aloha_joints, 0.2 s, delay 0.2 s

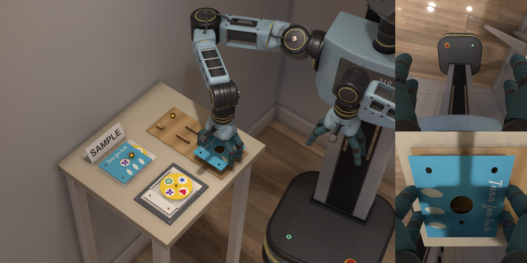R joints 47 84 -45 127 -93 94 -37, 369 -327 31, 0 0 -100, -19 -98 0, 100, tips 19 -57 131, 19 59 132, -19 59 132, -19 -58 132. L joints 115 17 -83 102 -64 98 -1, 348 -11 204, 0 0 -100, 0 -100 0, 112, tips 19 66 131, 19 -66 131, -19 -66 131, -19 66 131. Torso joints 617. Base. Camera 1484 165 1496, -59 -30 -75, -47 88 2
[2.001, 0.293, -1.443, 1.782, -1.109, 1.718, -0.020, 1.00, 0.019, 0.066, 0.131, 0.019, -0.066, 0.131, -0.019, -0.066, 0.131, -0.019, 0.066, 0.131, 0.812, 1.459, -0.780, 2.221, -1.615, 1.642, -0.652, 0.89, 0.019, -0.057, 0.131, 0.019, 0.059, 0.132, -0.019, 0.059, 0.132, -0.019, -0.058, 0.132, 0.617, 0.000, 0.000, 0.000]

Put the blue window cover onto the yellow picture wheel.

[2.000, 0.293, -1.444, 1.782, -1.111, 1.717, -0.021, 1.00, 0.019, 0.066, 0.131, 0.019, -0.066, 0.131, -0.019, -0.066, 0.131, -0.019, 0.066, 0.131, 0.987, 1.232, -0.794, 1.917, -1.678, 1.834, -0.784, 0.76, 0.019, -0.051, 0.132, 0.019, 0.049, 0.134, -0.019, 0.049, 0.134, -0.019, -0.048, 0.134, 0.618, 0.000, 0.000, 0.000]
